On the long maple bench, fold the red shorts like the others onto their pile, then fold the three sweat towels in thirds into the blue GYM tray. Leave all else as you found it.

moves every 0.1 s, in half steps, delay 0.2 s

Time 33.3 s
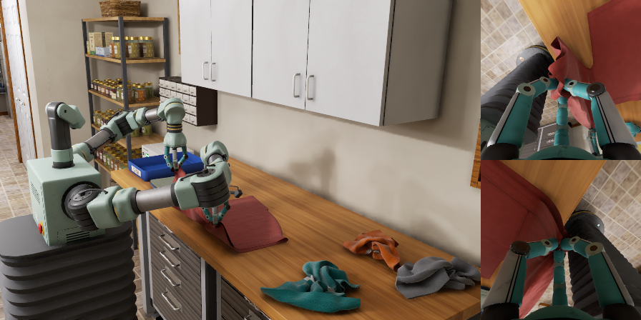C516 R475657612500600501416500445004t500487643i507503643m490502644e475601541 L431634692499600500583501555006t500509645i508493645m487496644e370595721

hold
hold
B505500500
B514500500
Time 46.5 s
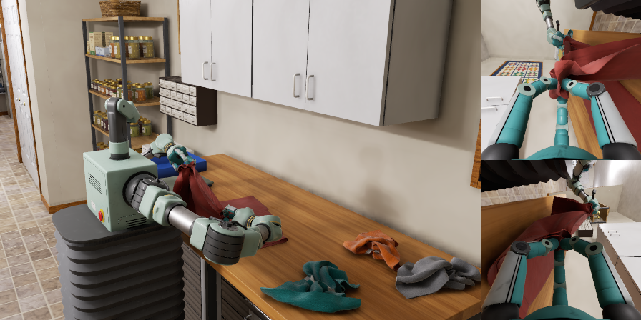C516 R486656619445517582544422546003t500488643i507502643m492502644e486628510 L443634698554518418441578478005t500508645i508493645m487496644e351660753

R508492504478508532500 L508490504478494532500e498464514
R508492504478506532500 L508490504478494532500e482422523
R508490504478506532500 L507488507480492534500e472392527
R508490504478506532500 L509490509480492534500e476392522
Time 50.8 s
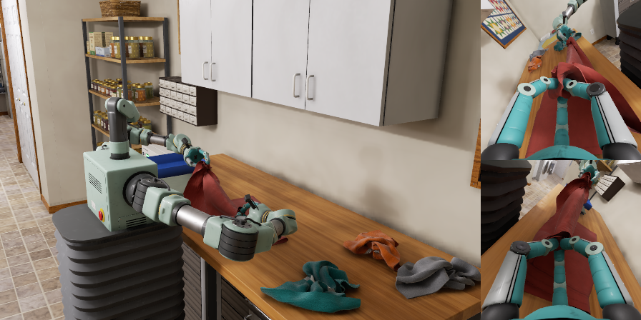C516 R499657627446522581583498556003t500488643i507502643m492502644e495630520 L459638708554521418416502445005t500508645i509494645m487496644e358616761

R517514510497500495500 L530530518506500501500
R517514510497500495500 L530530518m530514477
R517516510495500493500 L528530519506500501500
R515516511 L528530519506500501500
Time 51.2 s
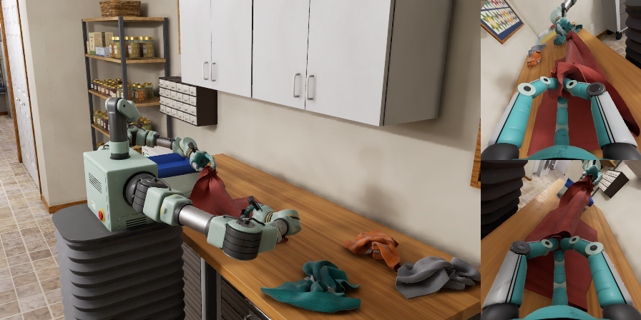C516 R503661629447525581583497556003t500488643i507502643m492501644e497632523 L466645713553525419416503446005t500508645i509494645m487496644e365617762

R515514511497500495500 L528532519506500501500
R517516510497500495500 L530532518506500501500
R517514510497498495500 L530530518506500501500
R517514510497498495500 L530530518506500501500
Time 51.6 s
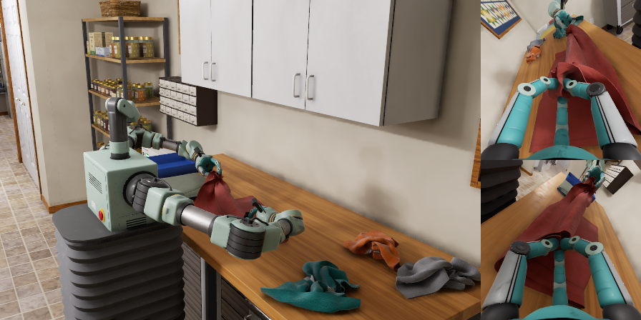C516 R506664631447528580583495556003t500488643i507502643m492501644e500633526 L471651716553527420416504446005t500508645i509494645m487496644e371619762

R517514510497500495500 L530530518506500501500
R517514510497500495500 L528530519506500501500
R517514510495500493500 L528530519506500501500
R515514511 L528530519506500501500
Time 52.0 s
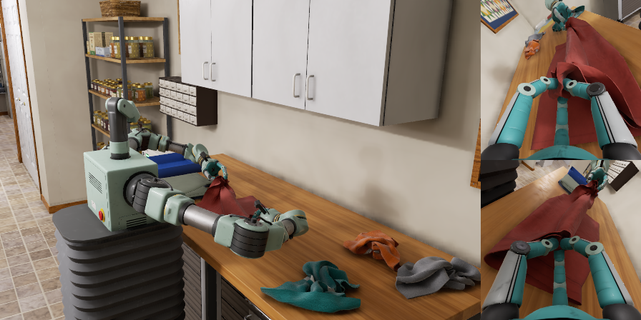C516 R509667634447532579582494557003t500488643i507502643m492501644e502634530 L477658720552530420416506447005t500508645i509494645m487496644e379622761

R515514511497500495500 L529530517506500501500
R513512508497500495500 L525524514
R509508506 L515518511503500500500
R504502502 L507508507
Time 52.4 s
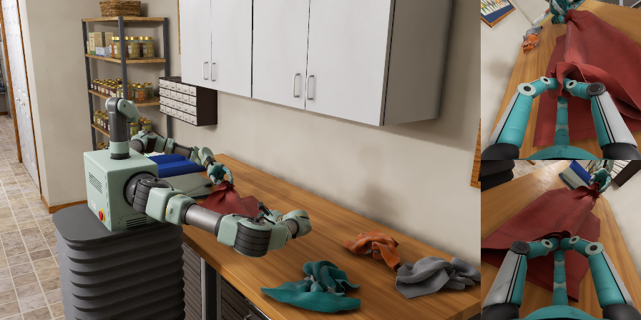C516 R513670636448535578582493557003t500488643i507502643m492502644e504635533 L483664723552533421415507447005t500508645i509494645m487496644e386624760

R500498500
hold
hold
hold
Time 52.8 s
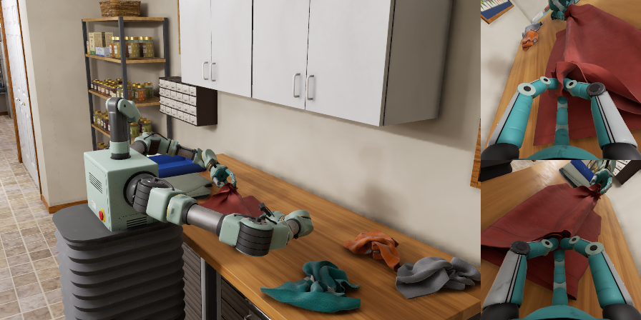C516 R515672637449537578581492557003t500488643i507502643m492502644e505635534 L487668725552534422415508447005t500508645i509494645m487496644e389626759

hold
R503500500497500500500 L502500503503500500500
R507502503 L507504507
R512504506 L515508511503500500500
R516506509498500497500 L519512516503500500500
R517508510 L523514518504500502500
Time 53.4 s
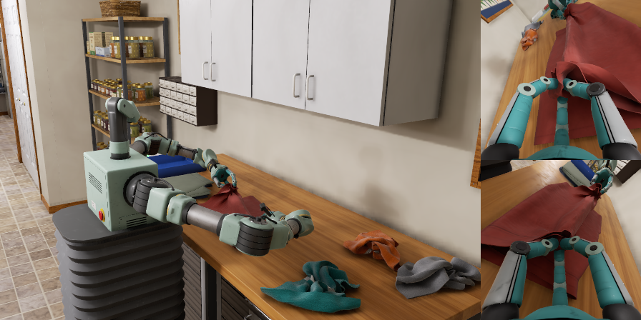C516 R515673637449538577582492557003t500488643i507502643m492502644e506635535 L487668726552535422415508447005t500508645i509494645m487496644e390626759

R520506511496500498500 L523514518
R517506510496500498500 L523514518504500502500
R517506510496500498500 L523514518
R518508509496500498500 L523514518504500502500
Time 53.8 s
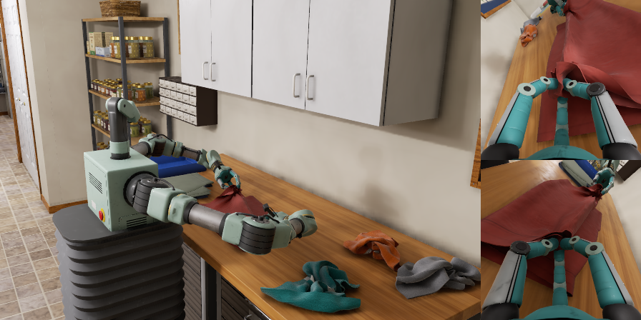C516 R519674639450539577581492558003t500488643i507502643m492502644e507636539 L491671729551537422415508448005t500508645i509494645m487496644e396627757

R518508509496500498500 L523516518
R518508509496500498500 L523514518504500502500
R517506510496500498500 L523514518
R513504508 L516510516504498502500
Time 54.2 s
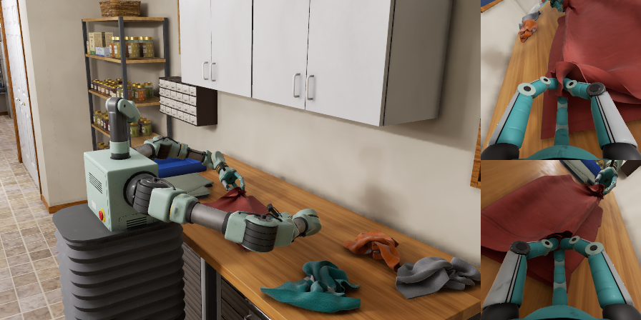C516 R523677642450542576581493558003t500488643i507502643m492502644e509636543 L497675733551539423415508448005t500508645i509494645m487496644e403630754

R511502505498500497500 L511508512503498500500
L505502507
R500498500
hold
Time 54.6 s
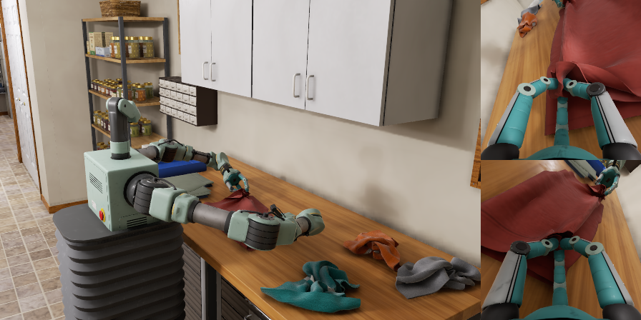C516 R526678643450543575581493558003t500488643i507502643m492502644e511636546 L501677735550541424415508448005t500508645i508494645m487496644e409632751

hold
hold
R496494498504496495500 L494494499504504495500
R496492498508494490500 L494492499509506489500
R495490496512488482500 L494488499513510481500
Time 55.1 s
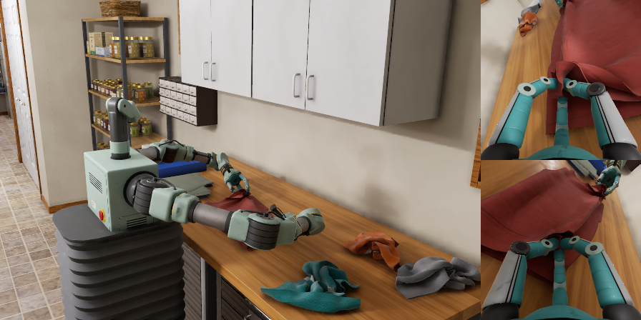C516 R526679644451544575581492558003t500488643i507502643m492502644e511636547 L501678736551541424415508448005t500508645i508494645m487496644e410632751

R495488496514486475500 L492486499517512476500
R492486496517484471500 L491484497519516472500
R492486496518484470500 L491482497521516471500
R492486496518482470500 L493482497520516469500
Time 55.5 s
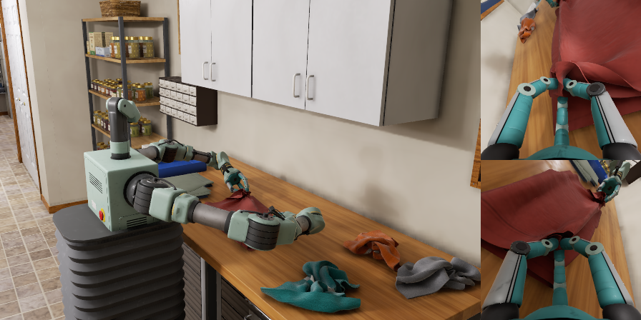C516 R526677644450544575575478563003t500488643i507502643m492502644e511637546 L501677736551541424414523455005t500508645i508494645m487496644e410632751

R493486497519482472500 L493482497520516469500
R493486497519482472500 L493484497518516470500i470519473
R493486497520484469500 L493484497519516472500
R492486496520484469500 L492484496521516471500
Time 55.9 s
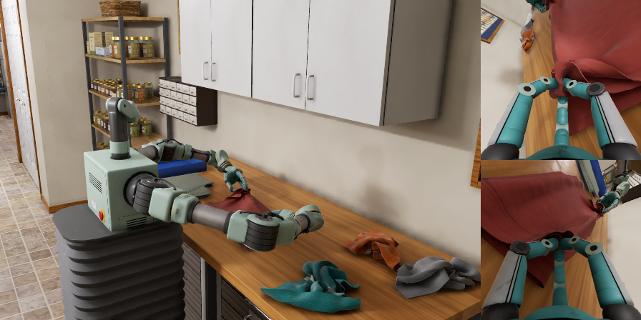C516 R525675643450544575561457566003t500488643i507502643m492502644e510637545 L501674735550541424416545468005t500508645i508493645m487497644e408631752

R492486496518482470500 L492482496520516469500
R492486496518482470500 L492482496520516469500
R493486497519484472500 L493484497519514472500
R493490497516486477500 L493486497517512476500
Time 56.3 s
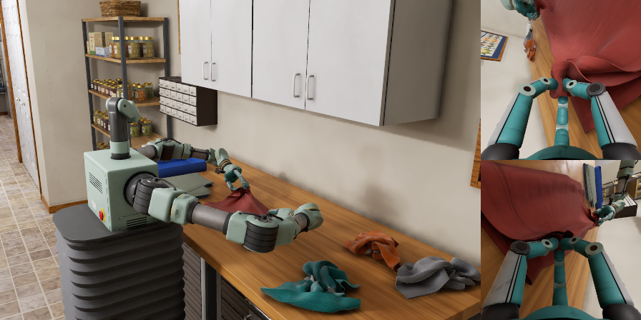C516 R524673643450544575544439566003t500488643i507502643m492502644e510637544 L500672734550541424424563483005t500508645i508493645m487497644e406631753

R495492496512490482500 L493488497513510481500
R496494498
R496494498502498496500 L496494501504502495500
R497496500
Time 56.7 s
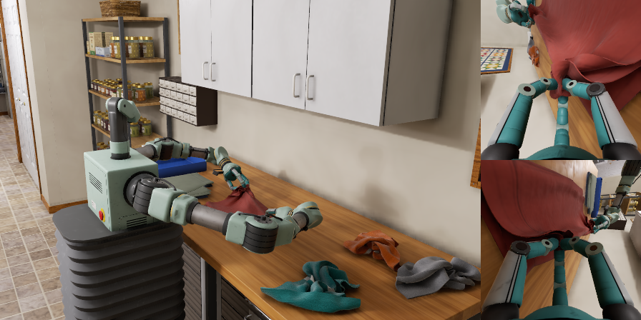C516 R524672643450544575529427562003t500488643i507502643m492502644e509637543 L500670734550541424433574496005t500508645i508493645m487497644e405631754

hold
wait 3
R496496498503496493500 L494494499504504495500
R496496498506492488500 L493494497508506490500
R495496496511488480500 L493494497513510481500
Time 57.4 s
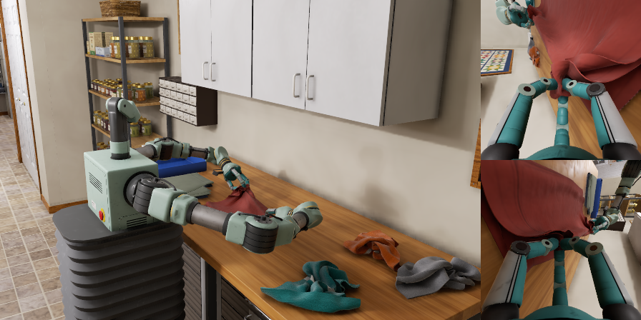C516 R524672643450544575529427562003t500488643i507502643m492502644e509637543 L500670734550541424433575496005t500508645i508493645m487497644e405631754

R495496496514486475500 L493496497517514476500
R492496496515484473500 L492496496521516474500
R493496497515484470500 L492496496521516474500
R493496497515482470500 L491496497521516474500
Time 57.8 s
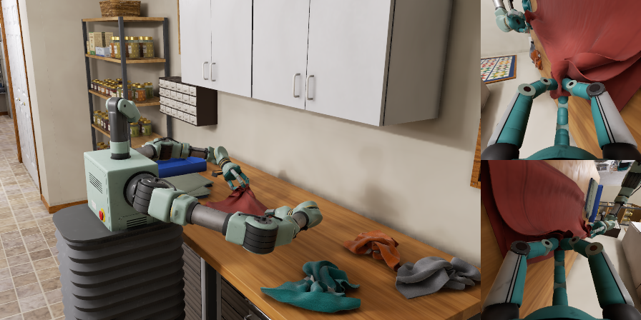C516 R523672643450545574516421559003t500488643i507502643m492502644e509637543 L499670734550542424441581506005t500508645i507493645m487497644e404631754

R495496496515482470500 L492496499521516474500
R494496495515482473500 L492494496521516474500
R494498495515484473500 L492496496521516474500
R492498496515484473500 L492496496519516472500
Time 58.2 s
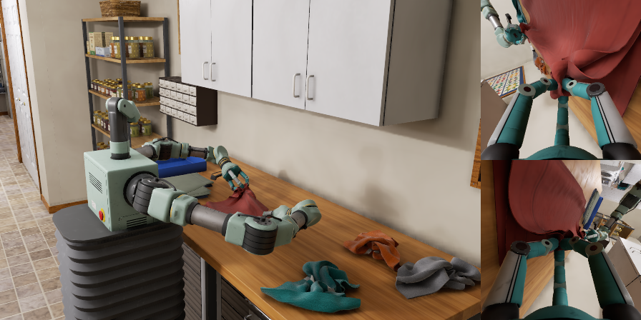C516 R522672642450546573494414550003t500488643i507502643m492502644e509638543 L498670733549543424457588522005t500508645i507492645m487497644e403631754

R493498497515484470500 L492496496519516472500
R495496496515482470500e503496505 L492496496521516474500
R495496496515482470500 L492496496521516474500
R493494497515482473500 L493496497521516474500
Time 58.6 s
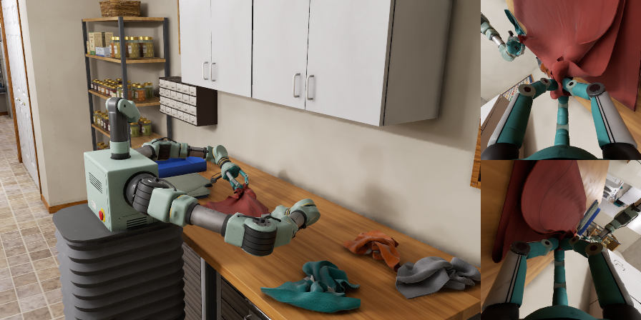C516 R522672642451548573473412540003t500488643i507502643m492502644e508638542 L498670732549544425476590537005t500508645i507492645m487498644e402631755

R492496496515484473500 L492496499519516475500
R493496497513486476500 L493496497517514479500
R495498496509490482500 L493496497513510484500
Le506496498
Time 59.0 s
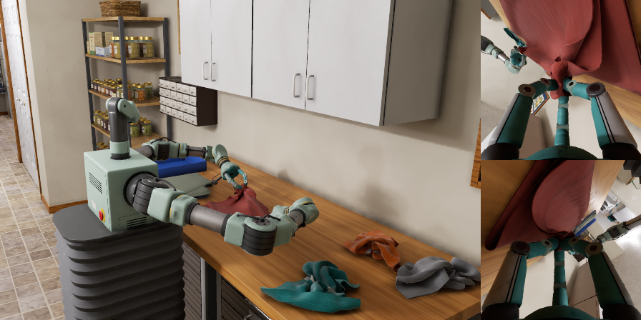C516 R521672641452550572453416526003t500488643i507503643m492502644e508637541 L497670732548546426496586551005t500508645i507492645m487498644e401632755

R499498498502498496500
R497496500 L497496500502500499500
R497496500
hold
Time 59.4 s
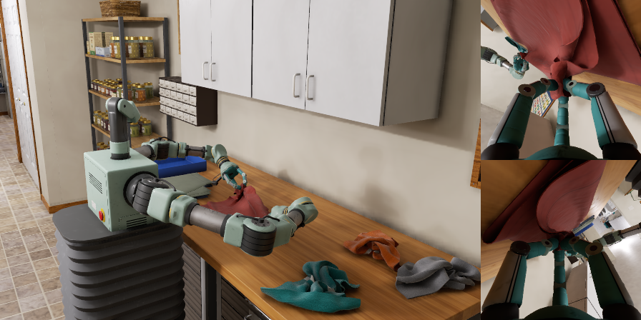C516 R521672641452550572445419521003t500488643i507503643m492502644e508638540 L497670732548547426504583555005t500508645i507492645m487498644e400631756

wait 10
R493494497 L489490495498500501500
R488488494500502503500 L480482489498498501500
R482482488498504504500 L471470483497496502500
R477478484496504505500 L464460479498496504500
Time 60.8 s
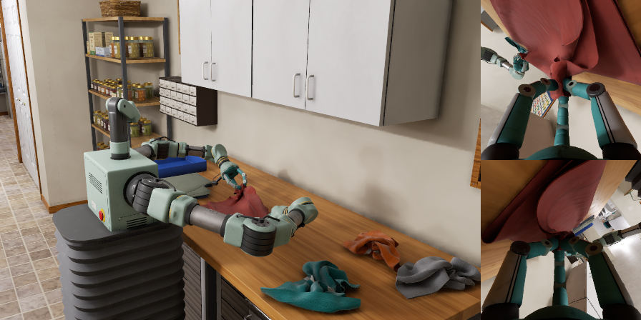C516 R520672641452550572445419520003t500488643i507503643m492502644e508638540 L496669731548547426504583556005t500508645i507492645m487498644e400631756

R473476482496504505500 L458456475496496505500
R474478484496504505500 L456458475496496505500
R474478484497504507500 L457460474495496506500
R474478484496504508500 L458460475496498508500
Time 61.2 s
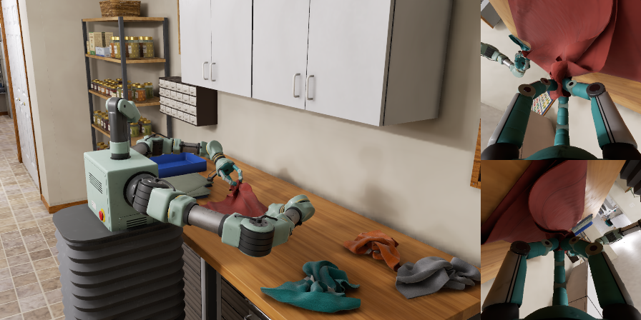C516 R517669639453550572448418523003t500488643i507503643m492502644e506636537 L491663728549547426501584554005t500508645i507492645m487498644e392627759

R473478482496504508500 L458460475497498507500
R473478482496504505500 L457460474496496505500
R473480482496504505500 L457460474496496505500
R473480482496504505500 L456460475495496506500
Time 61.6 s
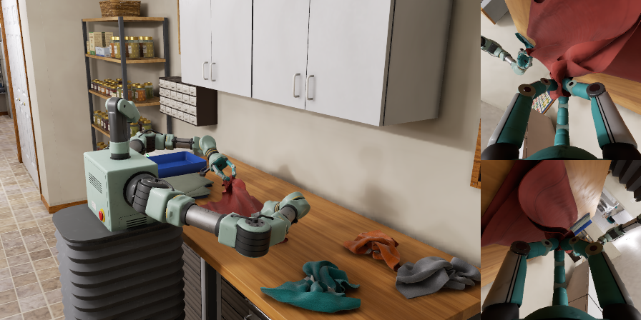C516 R513665636452550572452416526003t500488643i507503643m492502644e504634532 L484657724549547426496585552005t500508645i507492645m487498644e384623761

R471480483497504507500 L456460475496496505500
R471480483497504507500 L455462473496496505500
R470482482496504505500 L453462472496496505500
R469482480495504506500 L451462471496498508500
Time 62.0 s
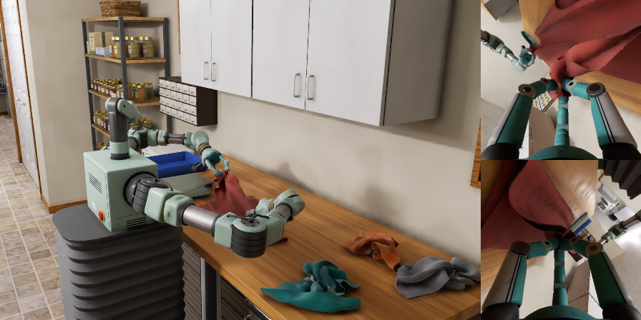C516 R508662633453550572456415530003t500488643i507503643m492502644e501632528 L476650719549547426492587549005t500508645i507492645m487498644e375620762

R465482478495504506500 L448458468496498508500
R464480476496504508500 L444456466495496506500e457476498
R461480476497504507500 L442456465495496506500
R461480476497504507500 L442456465495496506500
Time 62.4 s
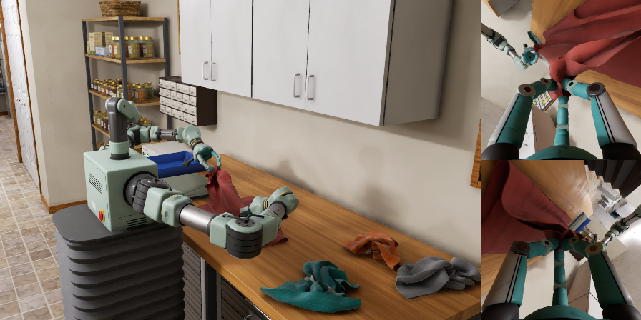C516 R503659629453550572461414534003t500488643i507503643m492502644e498630523 L468643714549547426487587547005t500508645i507492645m487498644e367616762

R461482476495504506500 L443460467496496508500
R465484478495504506500 L447462469496496508500
R470486482496504508500 L455468473495496506500
R475488486496504508500 L462474477495496506500
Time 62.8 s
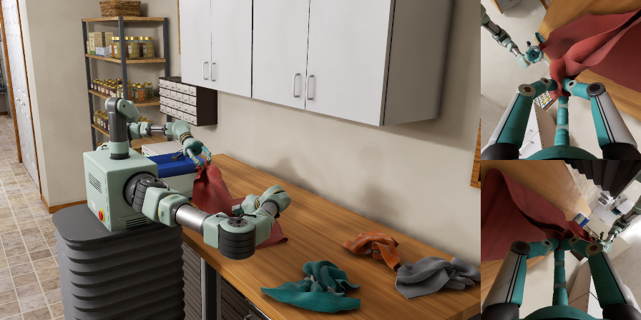C516 R495655624453550572466414537003t500488643i507503643m492502644e493628518 L456635706549547426481588543005t500508645i507492645m487498644e358613761

R483492490497504507500 L474482484496496505500
R488494494496504505500 L484486491496498505500
hold
hold
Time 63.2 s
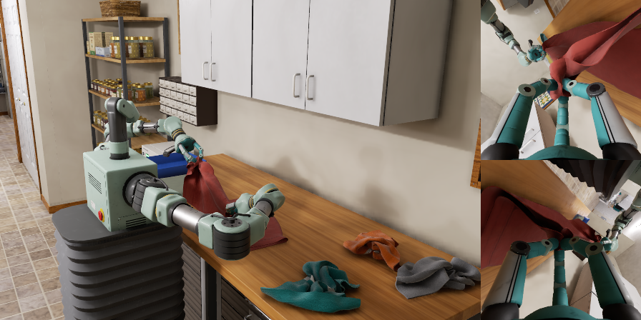C516 R491654622452550572471413541003t500488643i507503643m492502644e490626514 L449630702549547426476588540005t500508645i507492645m487498644e352612760

hold
hold
hold
hold
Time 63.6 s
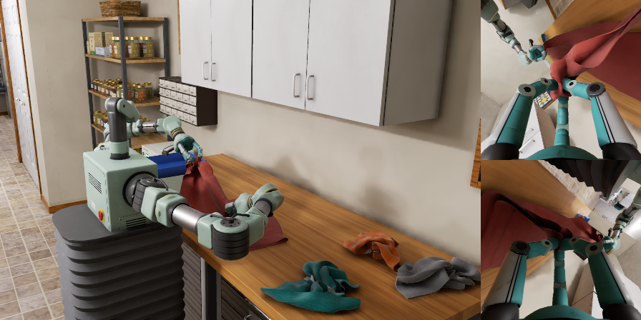C516 R490653621452550572473413542003t500488643i507503643m492502644e490626514 L449629701549546426475589539005t500508645i507492645m487498644e352611760

L497498500
R500498500 L498500501501498502500
R500500500 L501502502
R501502502 L502504503
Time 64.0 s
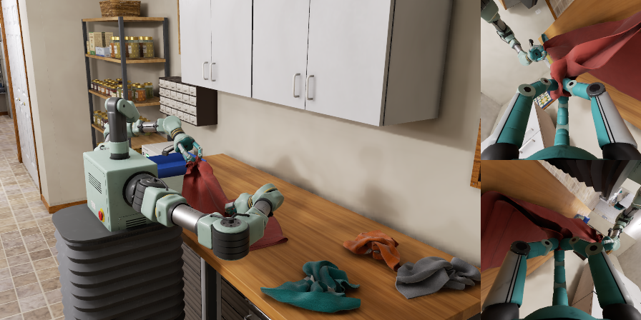C516 R490653621452550572473413542003t500488643i507503643m492502644e490626514 L449629701549546426475589539005t500508645i507492645m487498644e352611760

R503504500 L506508505
R504504502 L507512507
R507506503 L510514508502500499500
R509508506 L511516509
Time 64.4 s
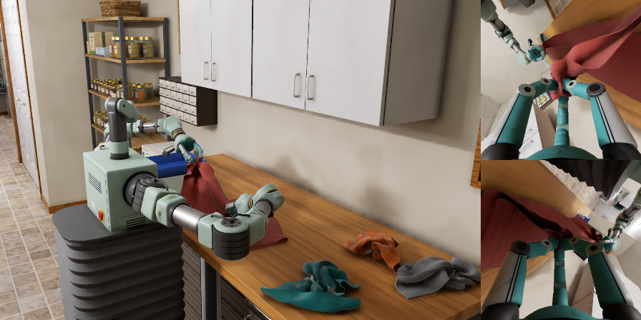C516 R491654622452550572473413542003t500488643i507503643m492502644e490627515 L450630702549547427474588539005t500508645i507492645m487498644e352612760

R510510508 L515518511503500500500
R510510508 L519522513501500502500
R513512508 L523526516
R516514509 L525528519
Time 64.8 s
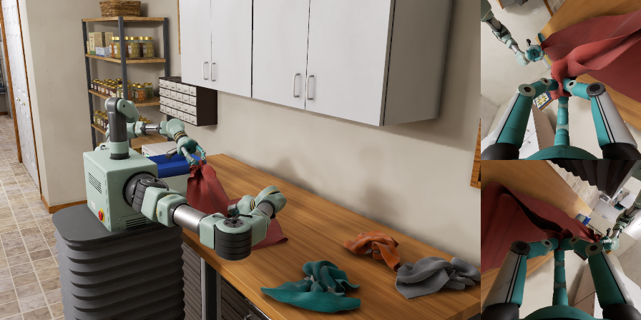C516 R493656623452550572473413542003t500488643i507503643m492502644e492627516 L452634704549548427474588540005t500508645i507492645m487498644e354612761

R518516512 L528532519
R521516512 L532534522
R524518513 L536540524503500500500
R526520516 L540542526
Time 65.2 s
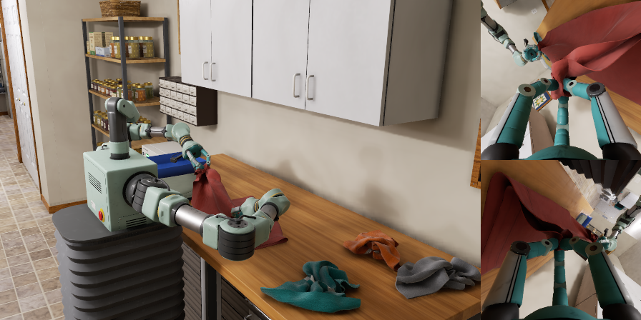C516 R496659625452550572473413542003t500488643i507503643m492502644e494629518 L457640707548548427474588540005t500508645i507492645m487498644e359614761

R529524517 L545546530
R531524520 L550550533
R534526520e525508532 L554554536
R536526524e527512539 L556558539
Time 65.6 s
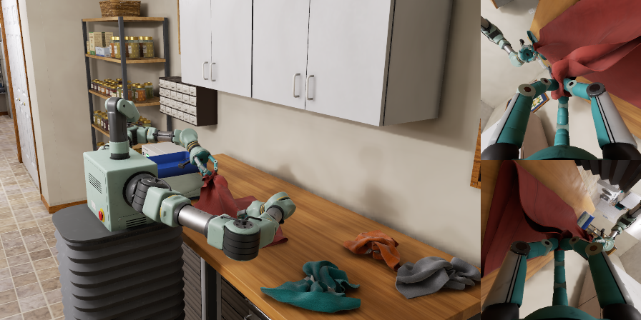C516 R500663628452550572473413542003t500488643i507503643m492502644e497631522 L464647711548549427473587541005t500508645i507492645m487498644e367617762

R542528525e526512538 L563562541
R543530526e527518542 L568566545e580530488
R547534528 L575572548503498500500
R548532530 L576570549
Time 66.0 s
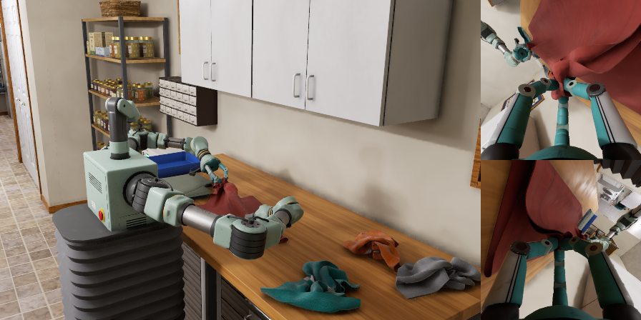C516 R508669633452550572473413542003t500488643i507503643m492502644e502633529 L477659720548549427473587541005t500508645i507492645m487498644e378623761

R543530526 L566562542
R533522519 L551548535
R517510510 L526526521
L507508510
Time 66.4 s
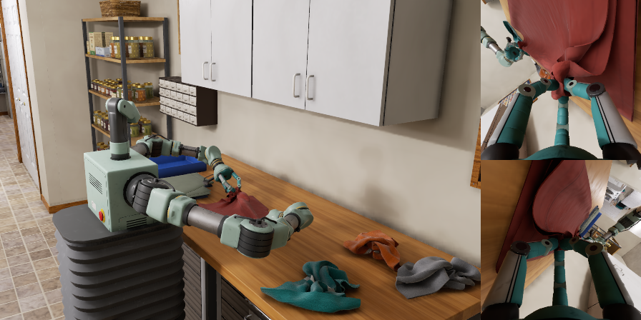C516 R516675638452550572473413542003t500488643i507503643m492502644e506637537 L489672728548549427473587541005t500508645i507492645m487498644e394629758

hold
R496496498
hold
hold
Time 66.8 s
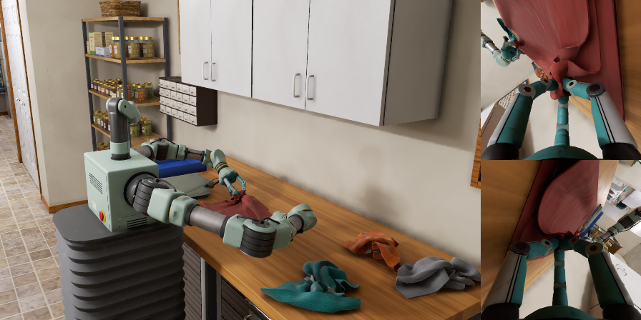C516 R520677640452550572473413542003t500488643i507503643m492502644e507638540 L495677731548549427473587541005t500508645i507492645m487498644e399632756

hold
R498494497504496495500 L496496501505502497500
R495492496506492488500 L494494499509506491500
R495492496511488480500 L493490500513512484500
